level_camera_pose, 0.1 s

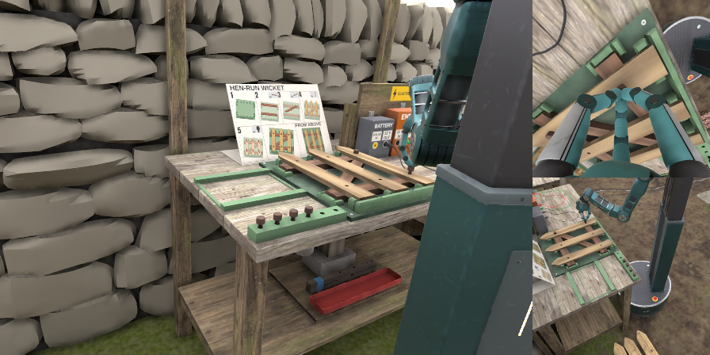R 482 310 1060, 0 100 1, -59 1 -80, 0, tips 0 -8 153, 7 4 153, -7 4 153. Base. Camera 388, 2 35 94, 100 -6 0
R621577515500600501441501420000t500500500i500500500m500500500 B500500500

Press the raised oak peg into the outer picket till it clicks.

R620580515500600500441501420000t500505498i495497497m506496497
